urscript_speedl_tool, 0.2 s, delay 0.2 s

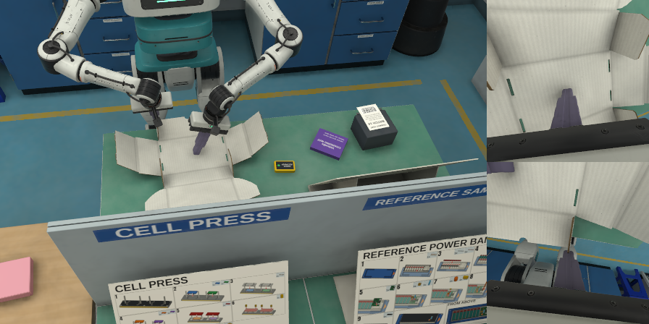R -274 1198 1082, -9 89 44, -98 0 -19, 0. L -124 1256 972, -34 94 -8, -92 -35 -18, 0. Base. Camera 1272, 3 81 59, 100 -3 0

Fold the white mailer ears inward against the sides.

speedl(in_tool([0.057, -0.001, -0.075, -0.01, 0.27, -0.03]), a=5) # right
rq_move(255) # right
speedl(in_tool([0.000, 0.000, 0.000, 0.00, 0.00, 0.00]), a=5) # left
rq_move(254) # left
set_base([0.000, 0.000, 0.00])
